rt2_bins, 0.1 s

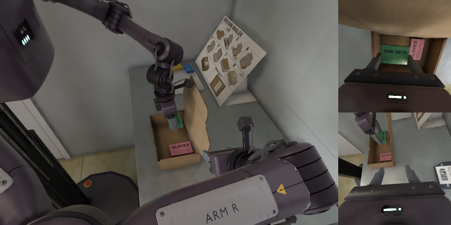R 532 -191 990, -5 71 -71, 100 1 -6, 60. L 451 43 898, 17 0 -98, 0 -100 0, 72. Base. Camera 353 -466 1456, 12 70 -71, 98 -19 -2

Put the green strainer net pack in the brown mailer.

0 128 128 128 128 128 128 116 128 128 125 128 128 128 107 128 128 128
